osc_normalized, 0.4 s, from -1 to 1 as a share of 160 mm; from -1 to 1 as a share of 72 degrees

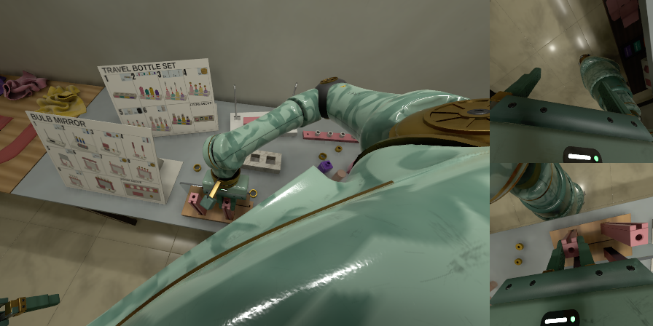R 244 -82 148, -19 19 -96, 70 72 0, 24. L 271 398 187, 0 -1 -100, 0 -100 1, 110. Base. Head -35 60. Camera 91 -38 657, 41 -29 -87, -57 -82 0

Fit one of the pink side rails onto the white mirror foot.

[0.003, -0.002, 0.058, 0.000, 0.000, 0.000, 0.75, 0.000, 0.000, 0.000, 0.000, 0.000, 0.000, -1.00, 0.000, 0.000, 0.000, 0.000, 0.000]
